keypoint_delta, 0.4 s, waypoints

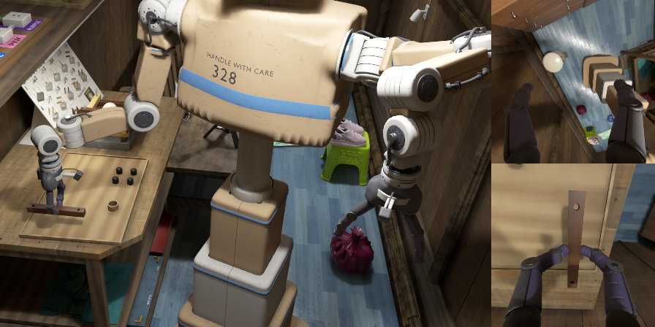R -482 1039 1198, 0 100 0, -6 0 -100, 13, tips 0 -14 145, 0 16 146. L 291 646 695, 0 100 0, -92 0 40, 126, tips 0 75 146, 0 -74 147. Base. Camera 1113, 4 57 82, 100 -7 0

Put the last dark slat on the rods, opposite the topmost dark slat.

R500500497500499488502499515t500523487i500464479 L501501496500501500500501500 B482493500
